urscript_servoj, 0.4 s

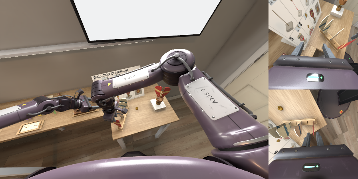R joints 98 -11 -111 87 -70 10 113, 373 112 177, -1 -3 -100, -97 26 0, 20. L joints 92 79 -124 109 -19 13 -116, 490 248 177, 41 -59 -69, -82 -57 0, 68. Torso joints 791. Base. Camera 133 -1 738, 65 -4 -76, -5 -100 0
servoj([1.7093, -0.1921, -1.9385, 1.5141, -1.2157, 0.1665, 1.9674]) # right
rq_move(209) # right
servoj([1.6139, 1.3796, -2.1616, 1.9047, -0.3265, 0.2195, -2.0321]) # left
rq_move(97) # left
set_torso([0.791])
set_base([0.000, 0.000, 0.0000])

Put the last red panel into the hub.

servoj([1.7041, -0.2007, -1.9506, 1.5058, -1.2055, 0.1662, 1.9707]) # right
servoj([1.6162, 1.3819, -2.1604, 1.9061, -0.3299, 0.2206, -2.0317]) # left
set_torso([0.790])
set_base([0.000, 0.000, 0.0001])
